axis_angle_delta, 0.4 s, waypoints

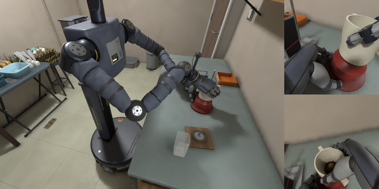R 635 94 967, 25 59 -77, 92 -38 0, 84, tips 15 0 126, 21 102 126, 4 96 125, -12 94 121, -27 93 108. L 606 132 845, 45 -55 -70, -78 -62 -1, 47, tips 17 -4 124, 16 -88 126, 6 -43 73, -10 -41 65, -21 -40 59. Base. Camera 518 -604 1428, -29 71 -64, 93 37 -2

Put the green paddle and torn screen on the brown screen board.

right position: 0.3 0.0 1.6; rotation: -0.38 0.82 -0.43 0.3; gripper: 6.9; thumb: 0.1 2.7 0.1; index: -0.1 -1.8 0.4; middle: 0.0 -1.3 0.0; ring: 0.0 0.0 0.0; little: -0.1 0.2 -0.1
left position: 0.1 -0.1 -0.8; rotation: 0.15 0.95 0.27 0.8; gripper: 4.6; thumb: -0.2 -0.1 0.0; index: -0.2 0.1 0.0; middle: 0.0 0.0 -0.1; ring: 0.0 0.0 0.0; little: 0.0 0.0 0.0
base: 0.0 0.0 0.0
